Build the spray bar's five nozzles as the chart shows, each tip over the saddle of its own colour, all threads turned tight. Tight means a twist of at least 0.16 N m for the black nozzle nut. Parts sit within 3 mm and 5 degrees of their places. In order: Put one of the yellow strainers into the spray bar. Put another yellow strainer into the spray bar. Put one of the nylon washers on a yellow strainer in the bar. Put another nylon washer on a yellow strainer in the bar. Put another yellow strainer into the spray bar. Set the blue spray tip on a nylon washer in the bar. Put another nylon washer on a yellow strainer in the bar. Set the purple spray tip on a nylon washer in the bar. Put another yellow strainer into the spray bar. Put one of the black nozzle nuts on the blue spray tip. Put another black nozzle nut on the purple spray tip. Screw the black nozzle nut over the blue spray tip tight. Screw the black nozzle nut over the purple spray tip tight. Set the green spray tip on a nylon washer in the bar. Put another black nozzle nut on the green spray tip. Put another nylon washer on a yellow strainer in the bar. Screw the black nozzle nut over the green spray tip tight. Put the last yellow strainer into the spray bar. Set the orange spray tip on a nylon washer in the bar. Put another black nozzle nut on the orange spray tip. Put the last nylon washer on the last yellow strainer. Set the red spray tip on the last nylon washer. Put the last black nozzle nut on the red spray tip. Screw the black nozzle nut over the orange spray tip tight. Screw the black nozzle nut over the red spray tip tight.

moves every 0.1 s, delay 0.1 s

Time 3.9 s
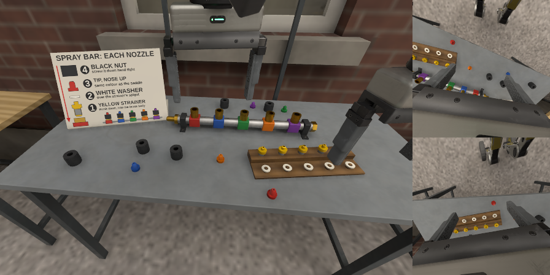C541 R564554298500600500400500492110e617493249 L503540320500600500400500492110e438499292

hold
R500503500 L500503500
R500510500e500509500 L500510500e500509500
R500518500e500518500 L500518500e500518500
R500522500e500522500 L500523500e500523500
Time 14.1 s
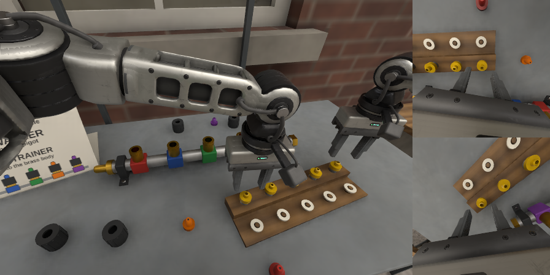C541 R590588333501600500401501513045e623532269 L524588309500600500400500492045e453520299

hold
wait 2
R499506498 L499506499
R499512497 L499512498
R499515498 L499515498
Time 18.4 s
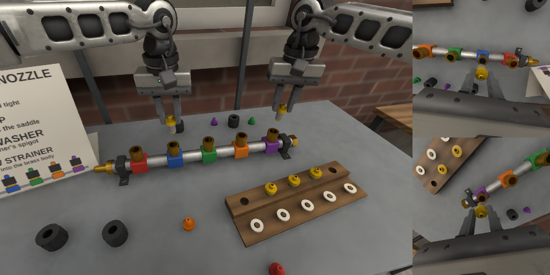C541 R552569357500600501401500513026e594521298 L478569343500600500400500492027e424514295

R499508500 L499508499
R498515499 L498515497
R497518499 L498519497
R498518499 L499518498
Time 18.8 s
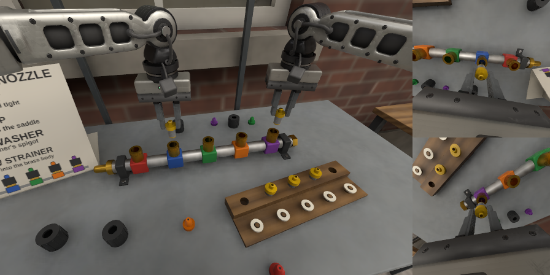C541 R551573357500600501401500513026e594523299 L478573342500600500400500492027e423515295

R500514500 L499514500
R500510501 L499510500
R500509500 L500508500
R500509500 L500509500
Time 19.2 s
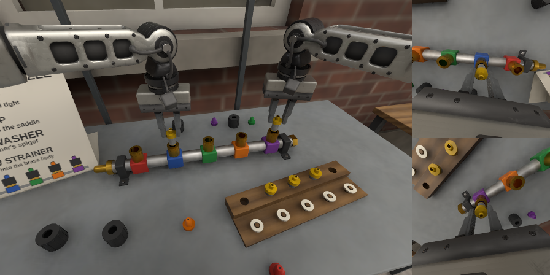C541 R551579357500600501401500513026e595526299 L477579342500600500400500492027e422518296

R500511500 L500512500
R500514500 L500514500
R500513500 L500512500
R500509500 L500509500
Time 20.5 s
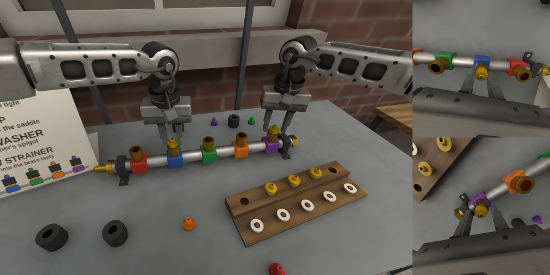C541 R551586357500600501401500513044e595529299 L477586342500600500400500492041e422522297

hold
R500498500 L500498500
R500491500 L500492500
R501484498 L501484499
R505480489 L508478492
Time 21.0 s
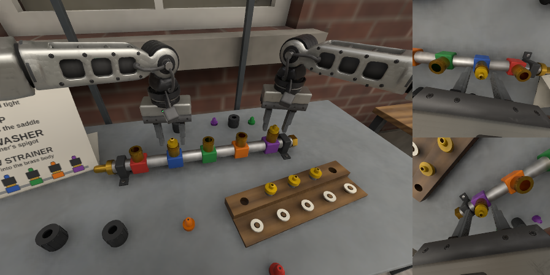C541 R551584356500600501401500513044e595528299 L477584342500600500400500492045e422521296

R510480478 L518478483
R516489469500499500500 L529485473500501500500
R521499464 L536495466e515490502
R524505463499499500500 L540502463e520492503
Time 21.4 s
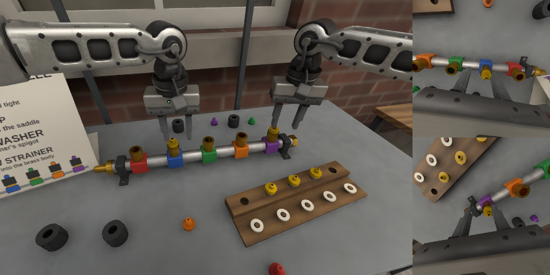C541 R555578348500600501401500512044e602526293 L484577335500600500400500492045e424517296

R527507465499498500500 L540505463
R529510468499498500500 L540507464500501500500
R531511471499498500500 L540509463
R534512474 L539511463
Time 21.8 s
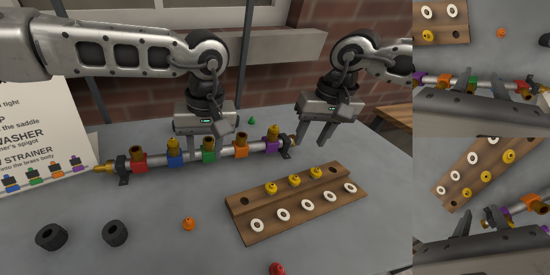C541 R566580333500600501400500510044e616528280 L502578319500600500400500493045e433514298

R536513477499499500500 L538513464
R537514480500498500500 L538515464500501499500
R537514483 L537517466
R532513487 L529517473
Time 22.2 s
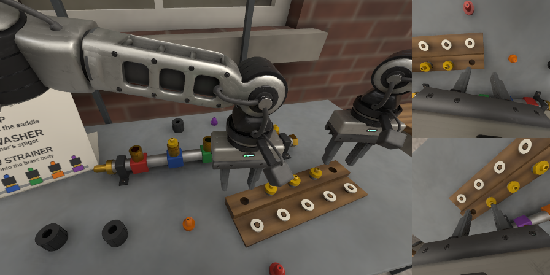C541 R582586323500600501400500507044e624532265 L519584303500600501400500494045e448516299

R526512491 L520516481
R518509495 L511513490
R510506497 L505509496
R504504499 L502505499e504498499
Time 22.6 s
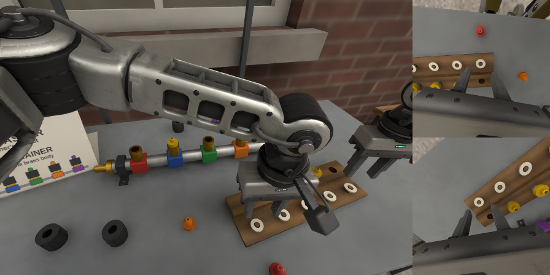C541 R593591319500600501400500507044e628534255 L528590294500600501400500494045e458519299

L500503499e503497499
Le501500500
R500500500 L500500500
hold
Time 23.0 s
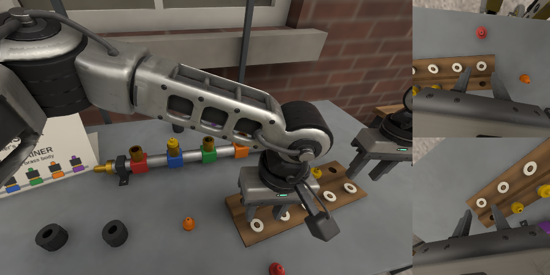C541 R594592318500600501400500507044e628534254 L529592294500600501400500494045e459519299

hold
R500507500 L499507501
R500515500 L499515502
R500518501 L499518502
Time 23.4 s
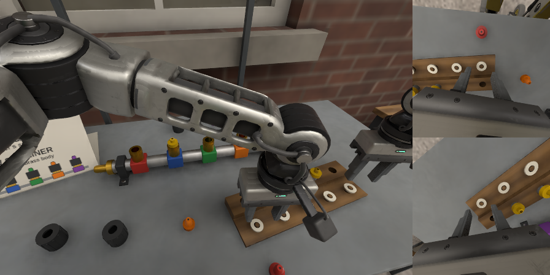C541 R594594318500600501400500507044e628534254 L528594294500600500400501494045e459520299

R500517501 L500517502
R500517500 L500517501
R500517500 L500516501
R500512500 L500512500
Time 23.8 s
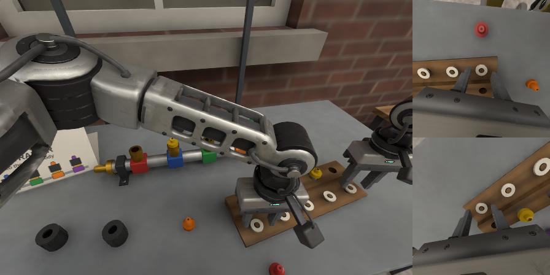C541 R594602318500600501400500507044e628535255 L528602295500600500400500494045e460524299

R500507500 L500507500
L500503500
hold
hold
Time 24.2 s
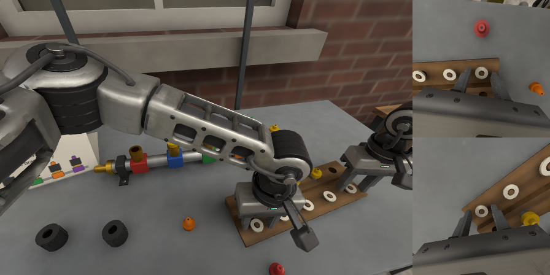C541 R594605319500600501400500507044e628536256 L528604295500600500400500494045e460526299

hold
R500500500499500500479 L500500499500500501478
hold
L500500500
hold
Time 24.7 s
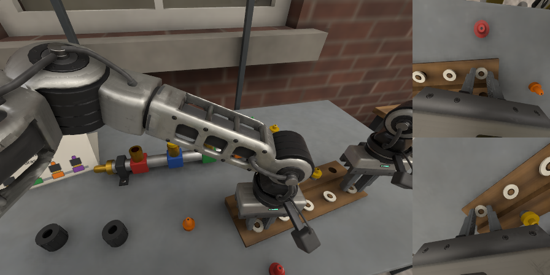C541 R594604319500600500400500507025e627536256 L528604295500600500400500494025e461526299

R500496500 L499496501
R500488500500500500497 L499488501
R494479505500499500500 L494480505
R485473512500498500500e496493515 L485475514e492493501
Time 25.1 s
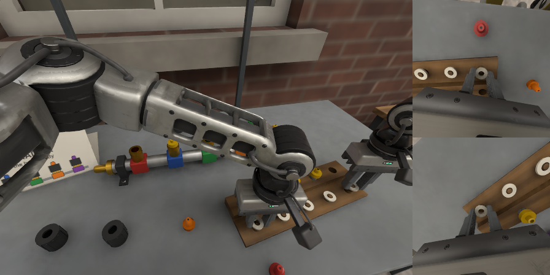C541 R594601319500600500400500507025e628535256 L528601295500600500400500494025e460525299

R478472520500498500500 L476473524e471487502
R474474524500497500500 L468474530e465485501
R471477525500497500500 L465475532e464486499
R470479526500497500500 L464478534499499500500e465490497
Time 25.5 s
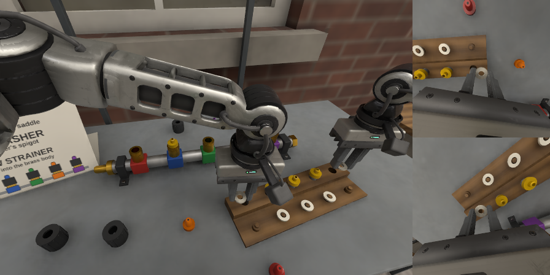C541 R583589329500600500400500502025e623531269 L515589307500600500400500494025e445518300

R470480527501496500500 L463479535
R470481527501496500500 L462480535
R469482527500496500500 L463481535
R469483528500496500500 L463482536501499500500
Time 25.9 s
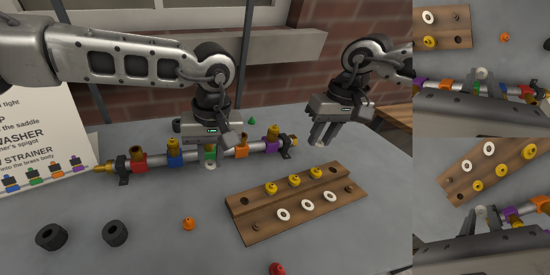C541 R571581339500600500400500497025e616528279 L501580321500600500400500493025e434515298

R469484528500497500500 L462483536
R468485528501497500500 L462485536
R471488525 L466488532
R476491521 L474492524
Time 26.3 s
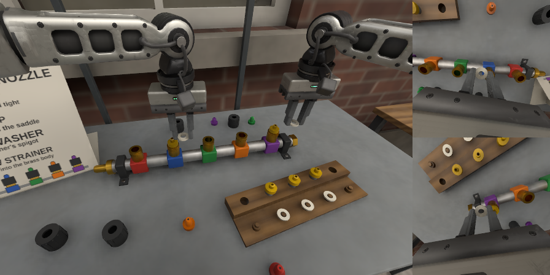C541 R557574351500600501400500492025e603524292 L484573336500600500400501493025e425515296

R483495515 L483496516
R490499509 L491500509
R496501504 L496502504
R499501501 L498501502
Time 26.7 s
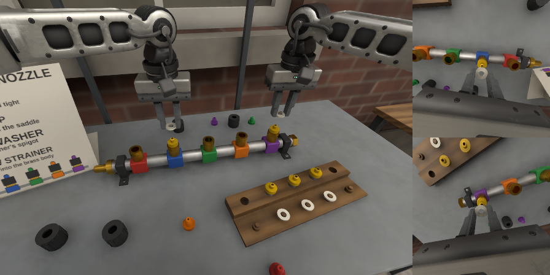C541 R551572357500600501400500492025e594523298 L478572342500600500400500493025e423515295

hold
L500500500
hold
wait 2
R500507501 L501507499
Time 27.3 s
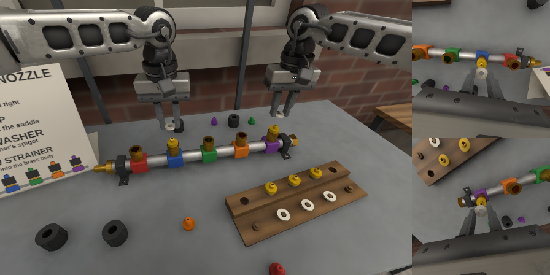C541 R551572357500600501400500492025e594523299 L477572343500600500400500493025e422515295

R500514501 L501514498
R501518501 L500518498
R500516500 L499516498
R500512500 L500512499
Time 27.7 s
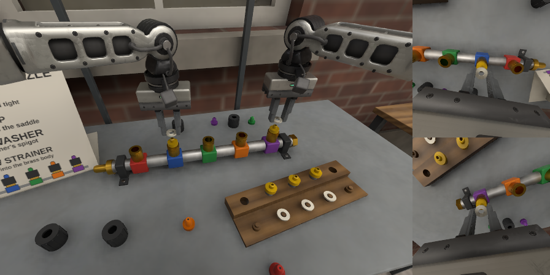C541 R551578357500600501400500492025e594525299 L477578342500600500400500493025e422518296

R500508500 L500509500
R500507500 L500508500
R500507500 L500507500
R501506500 L500506500
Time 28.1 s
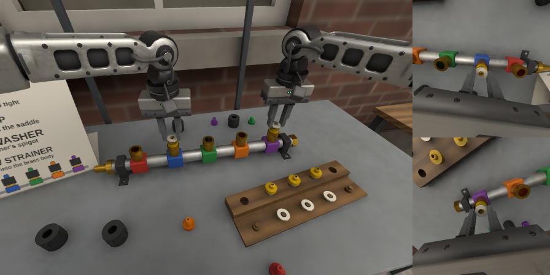C541 R551582357500600501400500492025e595527299 L477582342500600500400500493026e422520296

R501505500 L500505500e502499501
R500503500 L500503500
hold
hold
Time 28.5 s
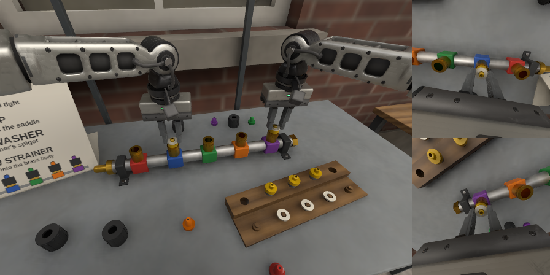C541 R551584357500600501400500492025e595528299 L477584342500600500400500493025e422520296

hold
R500500500500500500520
hold
hold
hold
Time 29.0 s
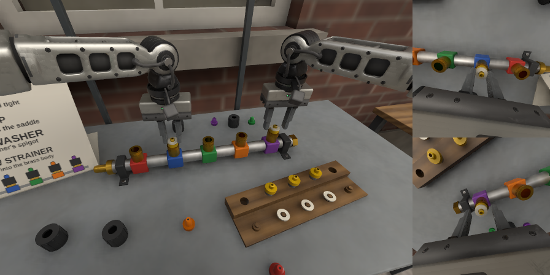C541 R551584357500600501400500492045e595528299 L477584342500600500400500493025e422520296

R500496500
R500488500
R504482494
R513483482
R522491469
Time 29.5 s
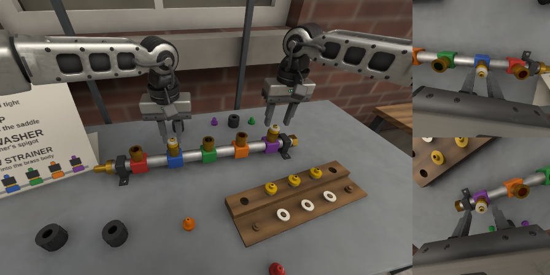C541 R552579355500600501400500492045e598526296 L477584342500600500400500493025e422520296

R528501461
R530510457499500500500e537504465
R530516456e535507462
R527517461e529508464
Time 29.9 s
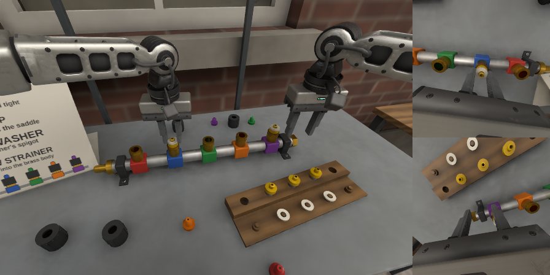C541 R564580338500600501400500492045e614528282 L477584342500600500400500493025e422520296

R521516471
R513513481
R507510489
R504506495
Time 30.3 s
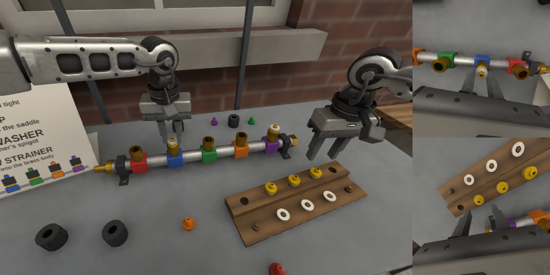C541 R572585327500600501400500492045e620530273 L477584342500600500400500493025e422520296

R502503498
hold
hold
hold
